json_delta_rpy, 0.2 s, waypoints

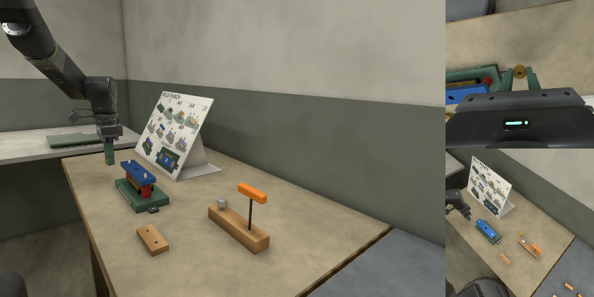R 308 539 70, 0 1 -100, -17 99 1, 28. Base. Camera 330 -331 342, 38 88 -28, 92 -39 2

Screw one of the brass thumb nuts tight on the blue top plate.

{"arm": {"position": {"x": 21.4, "y": -34.4, "z": 33.4}, "rotation": {"roll": -0.5, "pitch": 0.1, "yaw": 18.0}, "grip": 0.00}, "base": {"forward": 0.0, "left": -0.1, "turn_left": 0.0}}
